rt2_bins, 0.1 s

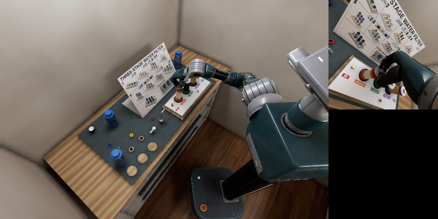R 306 -491 180, -10 -9 -99, 76 -64 -2, 8, tips 15 36 124, 24 60 124, 6 58 124, -10 43 56, -22 42 51. Base. Camera 429 215 954, -2 -57 -82, -100 5 0

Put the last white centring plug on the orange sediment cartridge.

0 127 129 127 132 124 128 255 128 128 128 128 128 128 128 128 128 128 128 128 128 128 128 128 128 128
